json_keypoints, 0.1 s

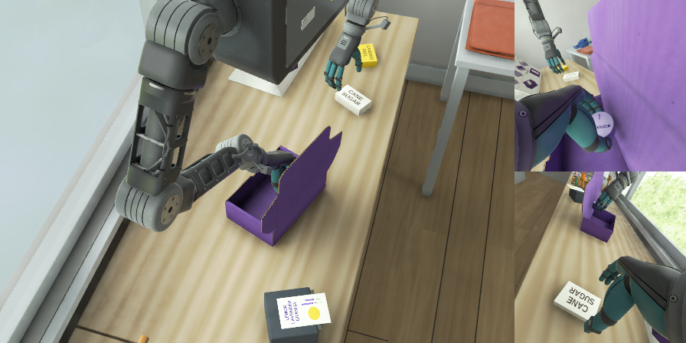R 16 -435 93, -15 -7 -99, 24 96 -10, 80, tips 15 -1 124, 21 94 126, 4 94 125, -13 95 122. L -50 22 112, -37 4 -93, 11 99 0, 49, tips 15 -16 124, 21 -79 125, 4 -80 125, -12 -73 122. Base. Camera -539 909 1455, 34 -52 -78, -85 -53 -2
{"right": {"points": [34.4, -426.7, 211.2, 4.0, -482.7, 97.9, 28.4, -386.4, 87.8], "thumb": [15.0, -0.8, 124.5], "index": [20.8, 93.9, 125.7], "middle": [4.2, 94.2, 125.4], "ring": [-12.7, 94.8, 121.9]}, "left": {"points": [-5.2, 16.9, 223.3, -46.0, 56.6, 112.2, -53.5, -12.1, 111.9], "thumb": [15.2, -15.8, 124.5], "index": [21.2, -79.4, 125.3], "middle": [4.0, -80.3, 125.2], "ring": [-12.5, -73.0, 121.5]}, "base": [0.0, 0.0, 0.000]}

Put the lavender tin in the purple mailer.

{"right": {"points": [34.4, -426.6, 211.2, 4.0, -482.6, 97.9, 28.3, -386.4, 87.8], "thumb": [15.1, -1.0, 124.2], "index": [20.8, 94.1, 125.7], "middle": [4.2, 94.0, 125.3], "ring": [-12.7, 95.0, 121.9]}, "left": {"points": [-5.3, 17.6, 212.3, -47.0, 49.9, 101.1, -52.9, -4.0, 100.9], "thumb": [16.2, -35.9, 121.0], "index": [20.4, -65.8, 123.3], "middle": [4.7, -71.6, 123.3], "ring": [-12.5, -72.8, 121.5]}}
